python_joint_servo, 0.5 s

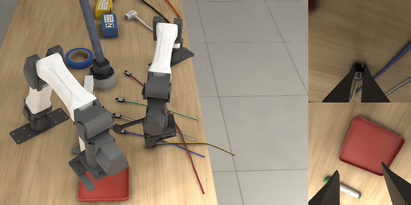R joints -1 29 71 84 88 0, 398 -296 114, -7 4 -100, 1 100 4, 75. L joints 47 48 60 73 95 106, 362 -68 12, 4 7 -100, -85 52 0, 17. Camera 1048 -621 1055, -55 46 -70, 63 78 2
right.servo_j([-0.009, 0.500, 1.239, 1.471, 1.530, -0.001])
right.gripper.move(0.075)
left.servo_j([0.824, 0.846, 1.045, 1.274, 1.652, 1.846])
left.gripper.move(0.017)

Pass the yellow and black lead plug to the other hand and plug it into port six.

right.servo_j([-0.009, 0.486, 1.252, 1.473, 1.474, -0.001])
right.gripper.move(0.056)
left.servo_j([0.824, 0.814, 1.064, 1.293, 1.649, 1.845])
left.gripper.move(0.006)
